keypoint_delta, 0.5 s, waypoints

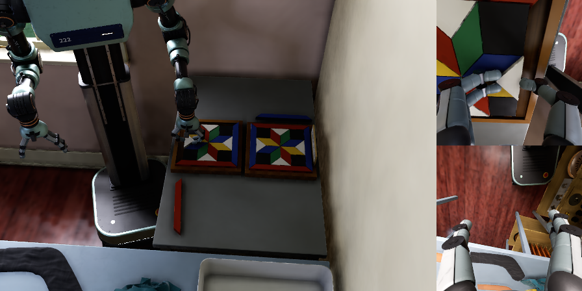R -639 1232 1050, 0 100 0, 97 0 24, 126, tips 0 -75 146, 12 74 147, -12 74 147. L -130 1367 1210, 0 100 0, -100 0 6, 27, tips 0 24 129, 12 -20 131, -12 -19 131. Base. Camera 1402, -1 75 66, 100 1 0

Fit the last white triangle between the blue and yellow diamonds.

R500500500500500500500500500 L500499501491501500511501499t500505500i500494500m500494500 B500500500
